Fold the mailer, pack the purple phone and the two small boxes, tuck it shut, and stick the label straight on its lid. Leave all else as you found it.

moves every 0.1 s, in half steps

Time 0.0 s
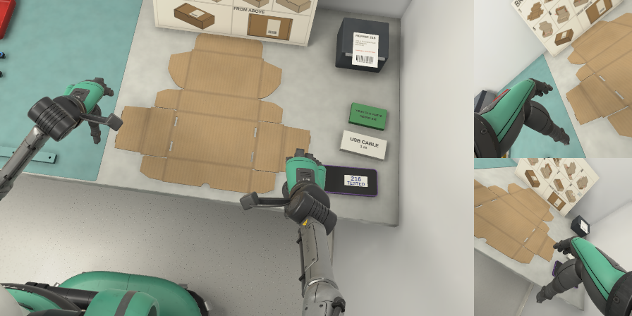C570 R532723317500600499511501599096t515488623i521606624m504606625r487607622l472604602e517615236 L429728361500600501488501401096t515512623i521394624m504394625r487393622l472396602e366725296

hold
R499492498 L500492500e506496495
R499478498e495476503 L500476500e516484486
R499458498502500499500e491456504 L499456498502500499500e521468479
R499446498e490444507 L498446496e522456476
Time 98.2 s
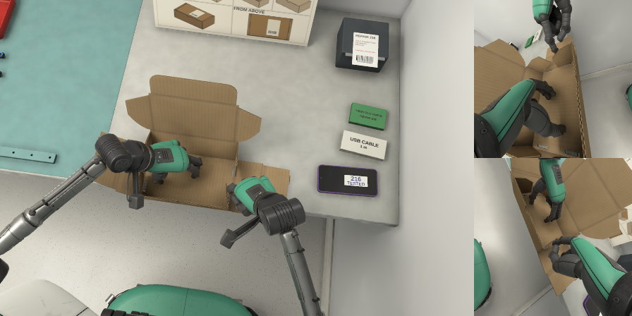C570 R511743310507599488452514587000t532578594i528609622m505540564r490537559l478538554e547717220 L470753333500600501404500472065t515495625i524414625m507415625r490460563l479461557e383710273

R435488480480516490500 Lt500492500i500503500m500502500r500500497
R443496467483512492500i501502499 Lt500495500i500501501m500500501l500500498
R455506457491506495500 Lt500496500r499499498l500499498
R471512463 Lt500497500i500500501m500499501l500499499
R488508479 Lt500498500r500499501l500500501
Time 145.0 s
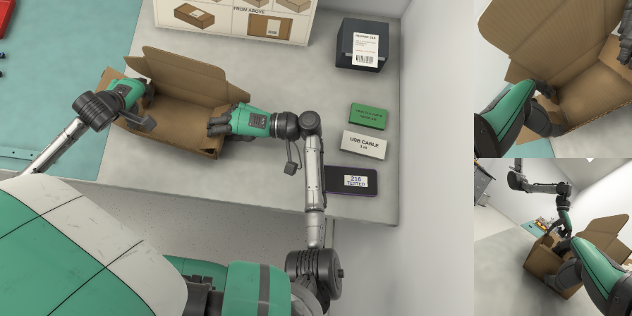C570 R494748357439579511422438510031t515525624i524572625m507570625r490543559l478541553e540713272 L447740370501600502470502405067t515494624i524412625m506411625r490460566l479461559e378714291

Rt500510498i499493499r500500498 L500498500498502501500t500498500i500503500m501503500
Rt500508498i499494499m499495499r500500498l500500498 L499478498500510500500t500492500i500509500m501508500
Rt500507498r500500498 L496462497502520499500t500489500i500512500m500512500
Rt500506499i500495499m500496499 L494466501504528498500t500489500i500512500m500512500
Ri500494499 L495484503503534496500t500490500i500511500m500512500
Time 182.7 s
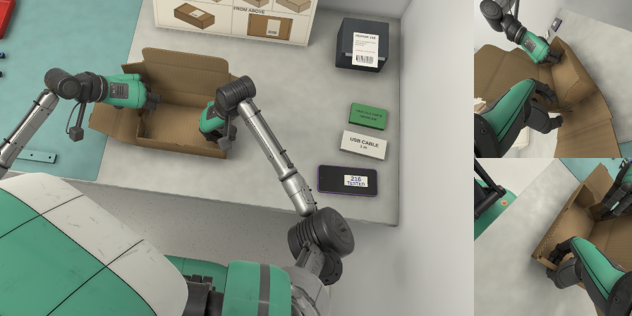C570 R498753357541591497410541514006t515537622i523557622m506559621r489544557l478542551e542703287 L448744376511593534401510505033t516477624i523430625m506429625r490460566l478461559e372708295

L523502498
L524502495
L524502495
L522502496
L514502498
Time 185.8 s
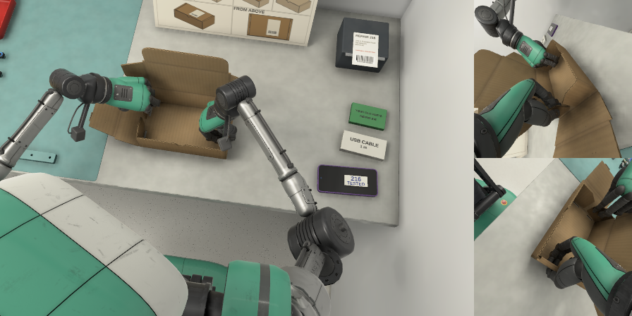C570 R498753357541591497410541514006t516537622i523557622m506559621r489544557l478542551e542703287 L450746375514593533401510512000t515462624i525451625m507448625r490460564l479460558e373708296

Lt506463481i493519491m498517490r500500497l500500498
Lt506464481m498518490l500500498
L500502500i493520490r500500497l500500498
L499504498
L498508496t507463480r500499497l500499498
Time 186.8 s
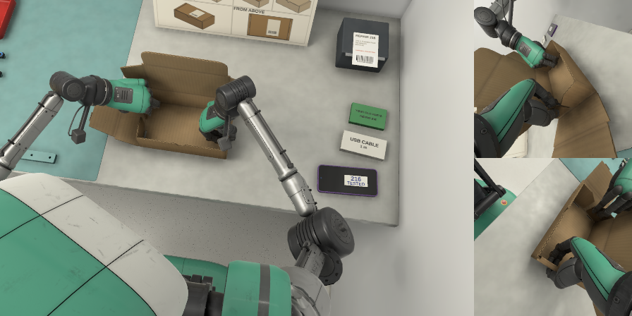C570 R498753357541591497410541514006t516537622i523558622m506559621r489544557l478542551e542703287 L450746374514593534401511511000t514461624i523451625m506449625r490459557l478458551e373709295

L499506498t504480492i497510496m499509495
Rt503526488i498492497m499490495 L500502500t499500500i500499500m500501500l500500501
Lt500501500m500499500
Lt500501500i500498500m500498500
Lt501500499i501494501m500498499
L498498501t501501499i501494501m500497500
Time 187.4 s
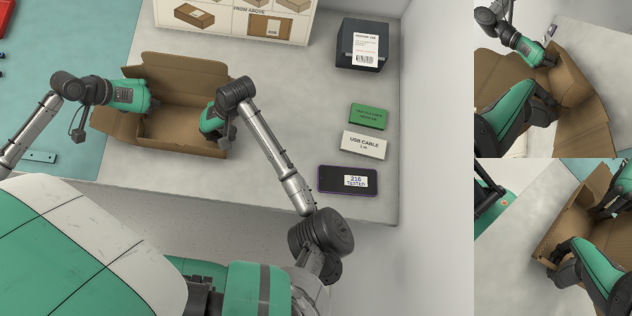C570 R498753357541591497410541514006t515537622i522557622m506559621r489544557l478542551e542703287 L450746374514593533401511512001t513465625i523451625m506447625r490459557l478458552e373709296

L497472499t502506499i501486500m500491500r500501502l500500501
L493442494500498500500t502513499i500483498m500486500r500501506l501503503
L487418486498492496500t501512500i500483499m500486500l501501503
L480418476496488491500t500506501
L464440484491492482500t500501501r500500502l500500502
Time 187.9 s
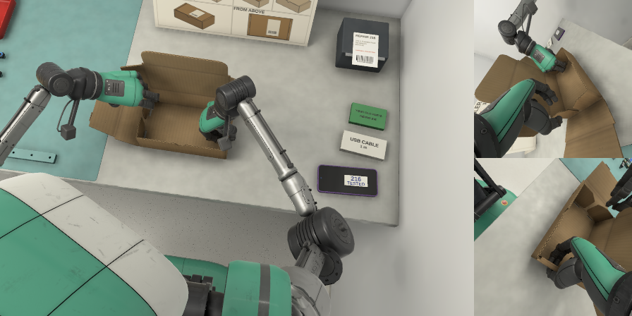C570 R498753357541591497410541514006t515537622i522557622m506559621r489544557l478542551e542703287 L448734372514593533401512508030t515477624i523432625m506432625r490460562l478460555e368707295

L452470496487500473500i500499500r500500502
L442488508484504466500r500500502l500500502
L441492510484506466500r500500502l500500502
R499508498 L443492510484506466500
L444490509486506465500l500500501
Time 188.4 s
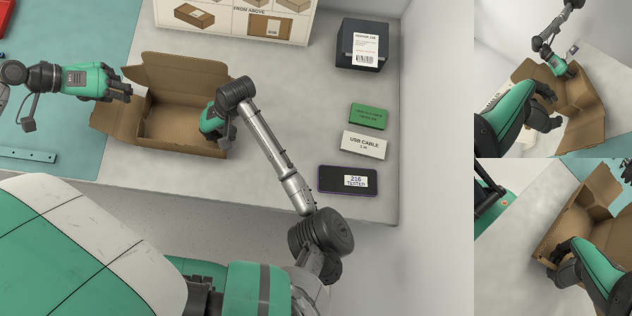C570 R498753357541591497410541514006t515537622i522557622m506559621r489544557l478542551e542703287 L435727371540589521408539506033t515477625i523429625m506430625r490460566l478460558e363706290

L443492507486504465500l501500501
L443492507486504465500
L442494508485504467500
L443494510485504467500l500501501
L444496509485504467500
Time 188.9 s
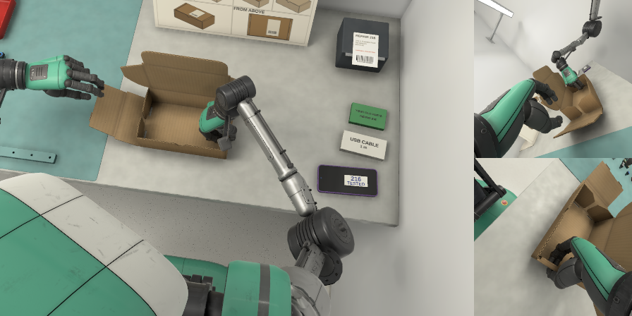C570 R498753357541591497410541514006t515537622i522557622m506559621r489544557l478542551e542703287 L421724373565575508424565502033t515477625i523429625m506430625r490460566l479461559e365707291

L450504506486506467500
L467524505492504477500
L486548502
L500560500497500499500
L502556499
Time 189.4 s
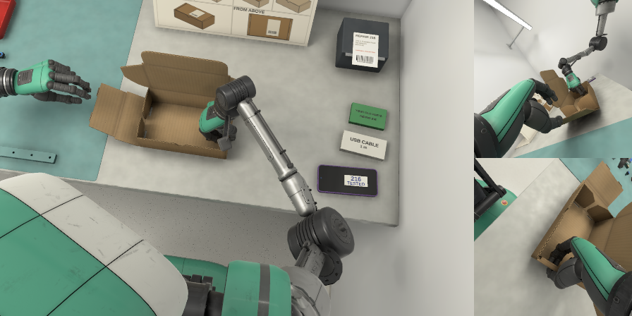C570 R498753357541591497410541514006t515537622i522557622m506559621r489544557l478542551e542703287 L415730373577564502436577499033t515477625i523429625m506430625r490460566l479461560e369707295

L503536501
hold
hold
hold
L509508500
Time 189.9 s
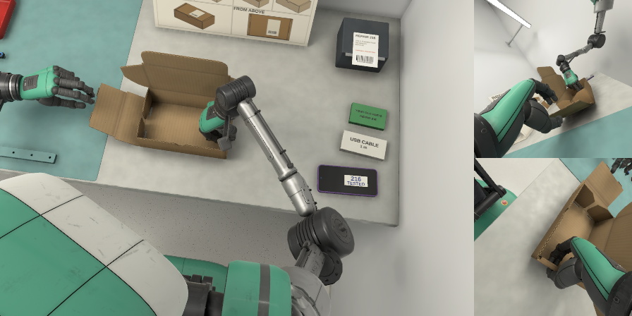C570 R498753357541591497410541514006t515537622i522557622m506559621r489544557l478542551e542703287 L415736373577564501436577499033t515477625i523429625m506430625r490460566l479461560e370707296

L521516499
Rt503525489m500489495 L530522497
L528522498
L528522498
L525518497
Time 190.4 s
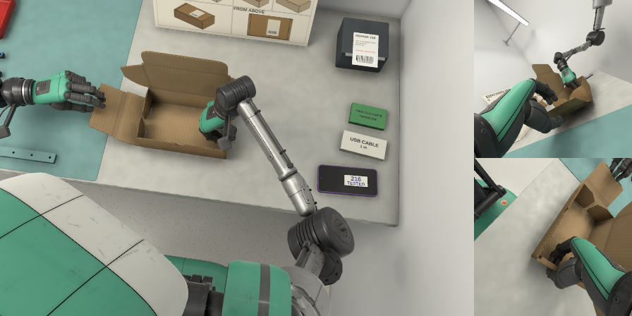C570 R498753357541591497410541514006t515537622i522557622m506559621r489544557l478542551e542703287 L421740372577564502436577499033t515477625i523429625m506430625r490460566l479461560e373709296

L523504498
L519486498
L517474499
L517470499
L519470498
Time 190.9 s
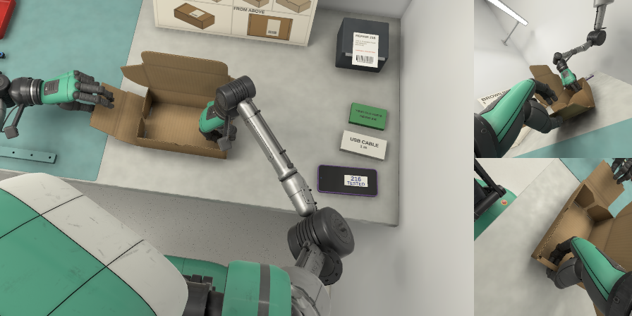C570 R498753357541591497410541514006t515537622i522557622m506559621r489544557l478542551e542703287 L427737372577564502436577499033t515477625i523429625m506430625r490460566l479461560e374710293

L521470497
L525472497
L528472498
L530476497
L523480498
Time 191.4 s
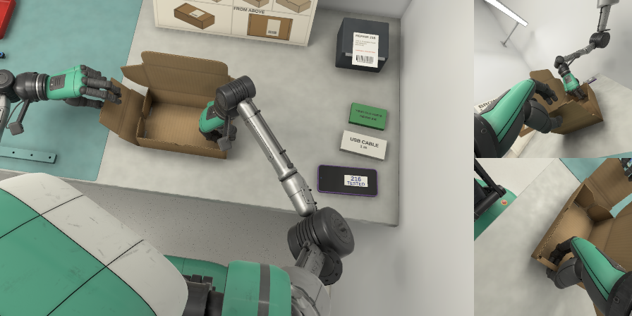C570 R498753357541591497410541514006t515537622i522557622m506559621r489544557l478542551e542703287 L432731371576564502436576499033t515477625i523429625m506430625r490460566l479461560e374712291

L498500501
L469518506t500499500
L449524509
L440516509
L426496508501498502500e468480506
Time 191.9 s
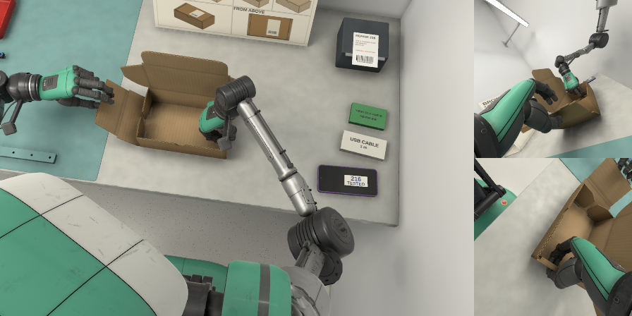C570 R498753357541591497410541514006t515537622i522557622m506559621r489544557l478542551e542703287 L426733372577564502436577499032t515477625i523429625m506430625r490460566l479461560e373710293

L421482506500494504500
L428500497501486511500
L444534485500478518500
L466562479500476520500
L481566483501478515500
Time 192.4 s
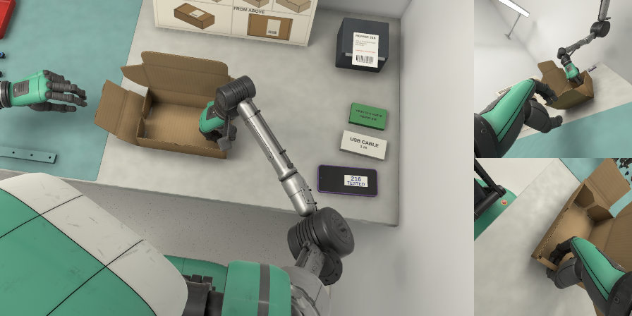C570 R498753357541591497410541514006t515537622i522557622m506559621r489544557l478542551e542703287 L410737370569572512429570490032t515476625i523429625m506430625r490460566l479461560e364709285

L492546488500486509500
hold
L500502500
hold
hold
L536510496
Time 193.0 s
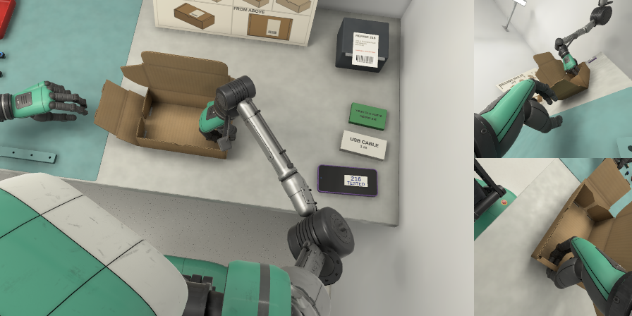C570 R498753357541591497410541514006t515537622i522557622m506559621r489544557l478542551e542703287 L409743369565574516427567486032t515476625i523429625m506430625r490460566l479461560e364711280

L570516493500502500500
L591500490500508500500
L583474494500514500500
L566466495500518500500
L549474497500518500500
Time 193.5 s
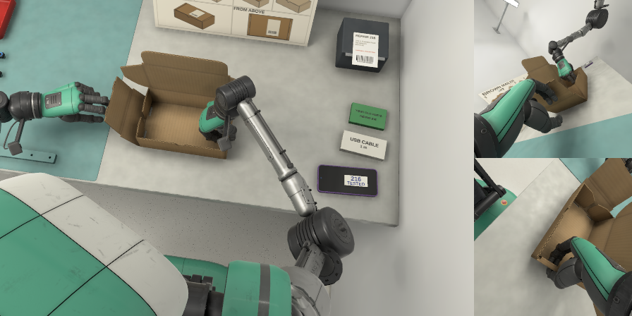C570 R498753357541591497410541514006t515537622i522557622m506559621r489544557l478542551e542703287 L427741367566574510426567492032t515476625i523429625m506430625r490460566l479461560e369713282

L537484498500516500500
L531490501499514498500e506494526
L519494502m501500501e502494519
L505498502500504500500
hold
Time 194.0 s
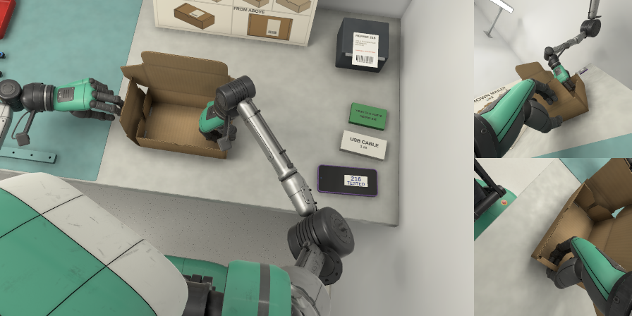C570 R498753357541591497410541514006t515537622i522557622m506559621r489544557l478542551e542703287 L433738366567574504426567499032t515476625i523429625m507430626r490460566l479461560e371712286

Lm500499500
hold
L507498501500502500500t500501500i500499500m500498500
Ri499493498m499488494 L520494500500508500500
L533492500500514500500m500498500
L540496501500518500500
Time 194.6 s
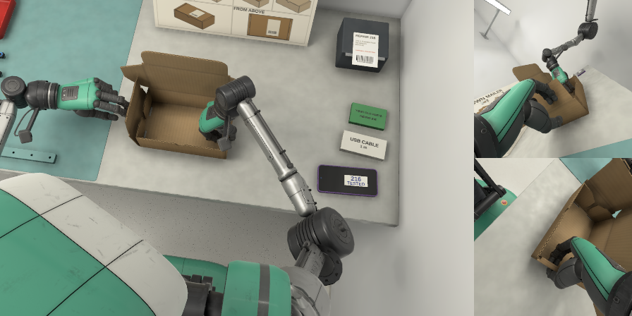C570 R498753357541591497410541514006t515537622i522557622m506559621r489544557l478542551e542703287 L437737366567574500426567503033t515477625i523429625m507429626r490460566l479461560e372712289

L540500501500518500500
L538502500500518500500
L533506500500512500500i501499500m500501500
L532510498500506500500
L531514496501502506500i501496501
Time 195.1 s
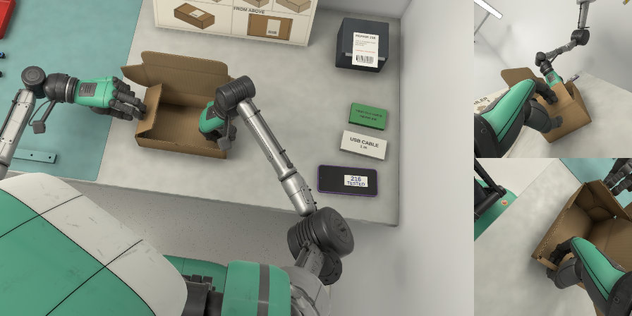C570 R498753357541591497410541514006t515537622i522557622m506559621r489544557l478542551e542703287 L445738365567574493427567512031t515477625i524432624m507430625r490460566l479461560e378711295

L529518495502500519500i501495501
L525520497504500527500m499498501
L516524497503500530500i499500500m499497501
L507526501503500521500i499501500
L502532499501500506500
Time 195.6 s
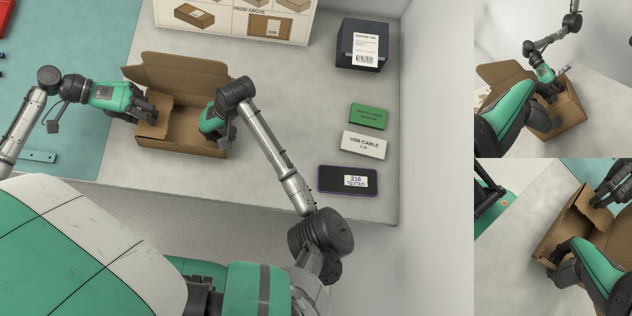C570 R498753357541591497410541514006t515537622i521557622m506559621r489544557l478542551e542703287 L450743365552585494416552514035t515478625i524428625m506428625r490460566l479461560e378710296

L498538501499500489500i500501500
L492542502494498474500m501500500
L493534503496498478500
L497518504498500496500i500503500
L504506503502500514500m500502500
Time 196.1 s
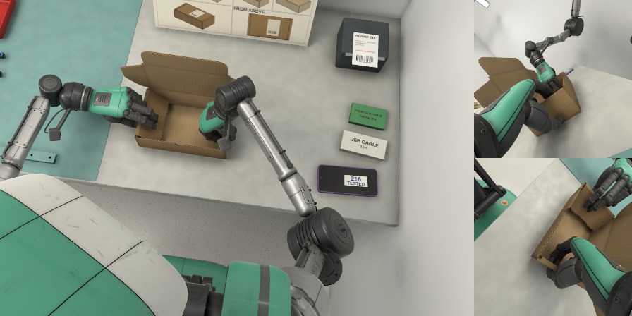C570 R498753357541591497410541514006t515537622i521557622m505559621r489544557l478542551e542703287 L449749365562579494422562513037t515478625i524426626m507426626r490459565l479461560e381712296

L506502504501500521500m500503500
L506500504501500526500i500504499r500500501
L508500503502500532500i499504499m500503500r499500502
L510502502505500539500i499504499m499503499
Rt503524490 L509504500506500541500r500500503
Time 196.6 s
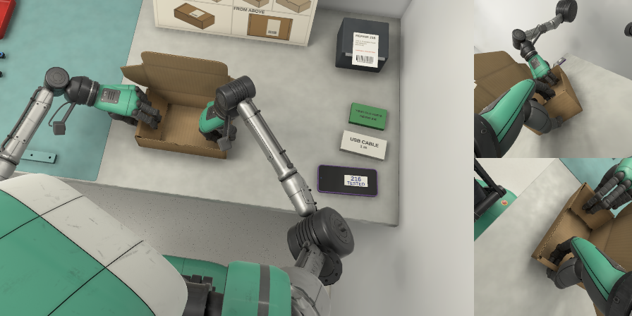C570 R498753357541591497410541514006t515537622i521557622m505559621r489544557l478542551e542703287 L450748365541591497410541515034t515478625i524429625m507428626r490460565l479461560e378710298

L507506501504500542500
L507508501504500542500m500502500
L506512499504500542500
L506516499504500542500i500502500m500501500
L506518499504500542500
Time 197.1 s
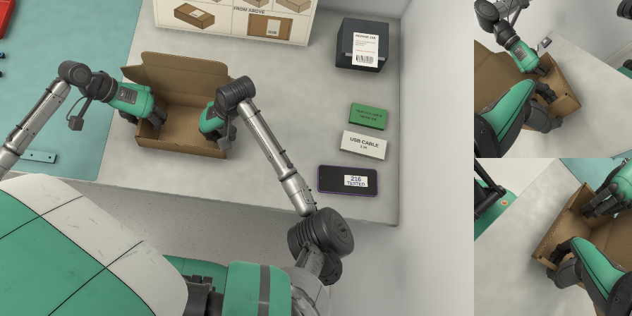C570 R498753357541591497410541514006t515537622i521557622m505559621r489544557l478542551e542703287 L450749365511599502402511516032t515478625i523430625m506430625r490460565l479461560e378706303

L505518497504500542500i500501500r499499504
L502516499503500534500m500499500
Li501500500
L498502501501500506500m501499500r500500499
Li500499500
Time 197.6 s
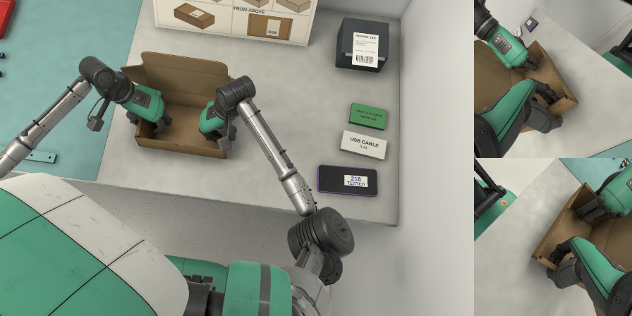C570 R498753357541591497410541514006t515537622i521557622m505559621r489544557l478542551e542703287 L450751365485599505402485515033t515478625i524430625m506429625r489459568l479461560e381704307

Lr501500498
hold
Lt500499499i500499500m499500500
L496502502t500494500
L495502503499500503500t500495500
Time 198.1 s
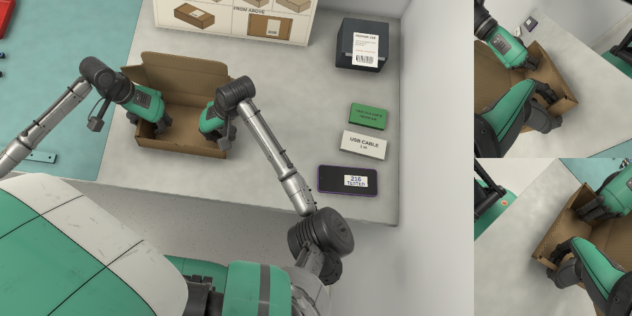C570 R498753357541591497410541514006t515537622i521557622m505559621r489544557l478542551e542703287 L450751365485599506402484515033t515477624i524428625m506428625r490459566l479461560e381704307

L493502503t500496500
L493500503t500499500
L491500504t501485496i499508499m500508498r500500498l500499498
L490500502t503472489i498515496m500514495r500500497l501500497
L490500502t504466484i498518495m500517493l501500497
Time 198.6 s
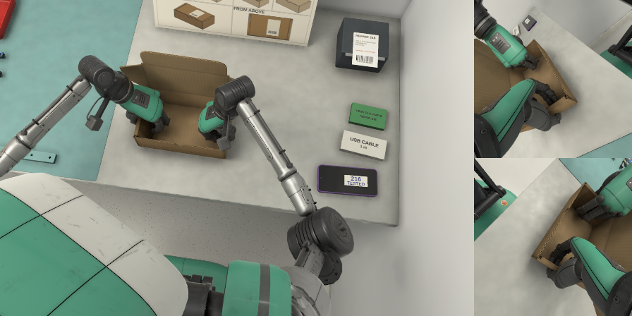C570 R497753357541591497410541514006t515537622i521558622m505559621r489544557l478542551e542703287 L449751365483598505403483516023t515469624i523432625m506432624r490458565l479461558e380704307

L490498502t504468485i498514496r500500497l501499497
L491498504t503467485i498515496m499516494r500500497l501500497
L491498504500498500500i499513496m499513496r500500498l500500498
Lt503468485i499510497m499510497r499500498l500500498
Lm500508497r499500498l500500498
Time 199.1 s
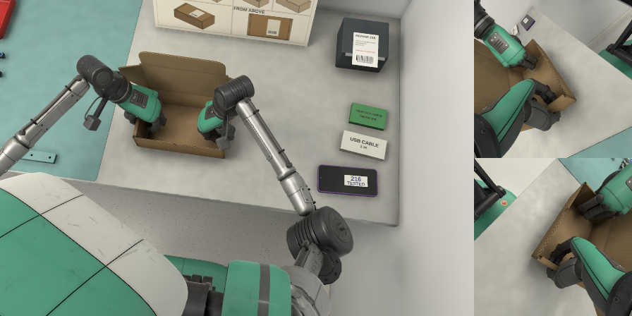C570 R497753357541591497410541514006t515537622i522558622m505560621r489544557l478542551e542703287 L448751365482598506403482517012t516466623i523439623m506439622r490455563l479461554e380703307

Lr500500498l500499498
Lr500500498
Ll500499499
Lr500501499l500499499
hold
Ll500499499
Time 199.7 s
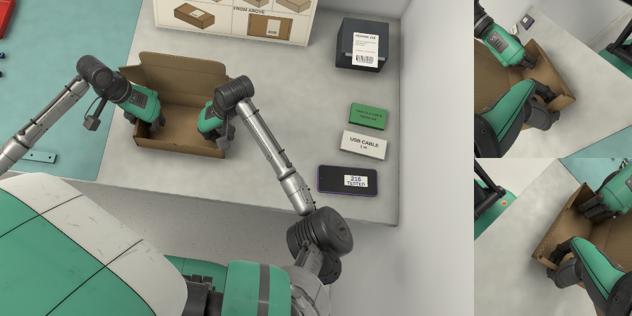C570 R497753357541591497410541514006t515537622i522558622m505560621r489544557l478542551e542703287 L448751365482598506403481517010t516465622i522439623m506439622r489452562l479459552e380703307

L502504504499496503500
L504510503502496510500m499506498
L505514502503498516500t503471486
L505518502501498521500
L507522501501498521500t503468485i499510497m500509498r500502499
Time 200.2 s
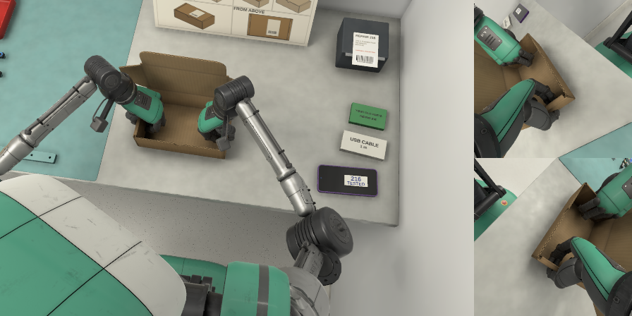C570 R497753357541591497410541514006t515537622i521558622m505559621r489544557l478542551e542703287 L447752366472596508406471515005t515462622i522442622m505442622r489453561l479458551e382702309

L509524500500498520500m500508498
L506526499502500519500t504470486i499510497m500510496r500501499
L504528500500500520500t504469485r500501498
hold
hold
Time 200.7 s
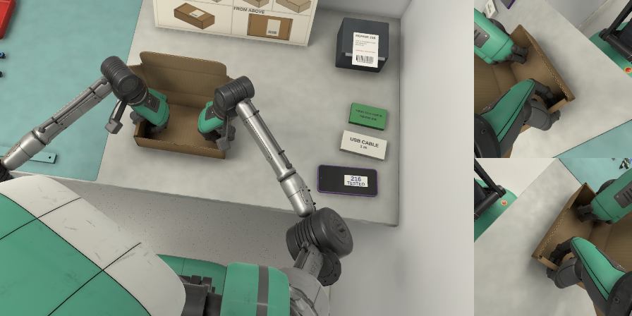C570 R497753357541591497410541514006t515537622i521558622m505559621r489544557l478542551e542703287 L448753366460591510410459514006t516465622i522444622m506443621r489455559l478458551e386701311

L502524499
L502524499500500509500r500501499
hold
Rt502523490i500492497m500487493
Rt502522491m500488493 Lt503469486i499507498r500500499
R502510499497500493500t501511497i500496499m500494497 L502520499t501484495i500504499m500504499
R497510499495500489500t499500500i499500500m499500500 L500514500t500501500i500500501m500500501r500500501
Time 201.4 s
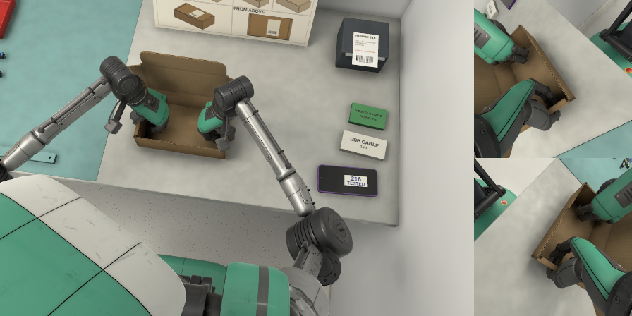C570 R497753357542591497410542514008t515536622i522558622m506559621r489544557l478542551e542703287 L448753366461591510410459514007t516466623i523444622m506443621r489456558l478458551e386702311

R496508497t500499500i499501500m499501500 L497510499i500499500m500499500r500500501
Rt500500499i500502500m500502500 L498504501t500501500i500498500m500498500
Rt500500499i500502500m500503500 L498502501i500497500m500496500
R497504499t500499500i500503501m500504501 Lt500501500i500496501m500495501
R497500499500500504500t500491501i501509502m501510503r500500502l500499501 L500500500500500496500t499507500i500489502m500489503r500501502l500501501
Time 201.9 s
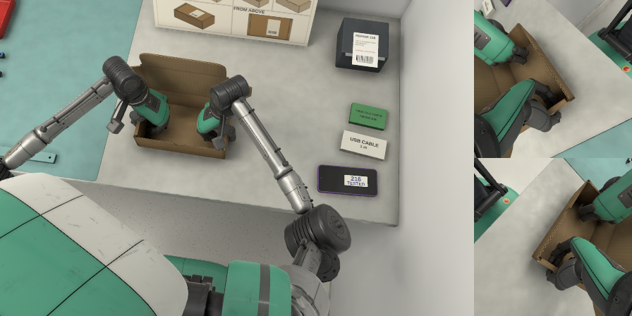C570 R497753357545589496412545514014t514532622i521561622m505561620r489544557l478541551e541702288 L448753366458590510411457514013t516469623i522441622m506441620r489456559l478458551e386701312

R500496500501500515500t501489502i502514503m501514505r500498505l500498505 L498496501497500484500t499510501i501485503m500485505r501503504l500502505
R502494499503500525500t501489502i502516503m501515505r500498504l500499504 L498492501495500476500i501483503m500484505r500502503l500501504
R502492499505500529500t501496501i503515503m501512504r501497504l501499506 L498492501495500471500t500503501i502483503m500486504r500503504l500501503
R502496499504500522500t500500501i502513502m501509503r501498503 L498496501496500478500i502486502m500489502r500502504l501502503
Rt500502500i502509501r500498503l501499504 L498498501498500487500i501490501m500493501r500502504
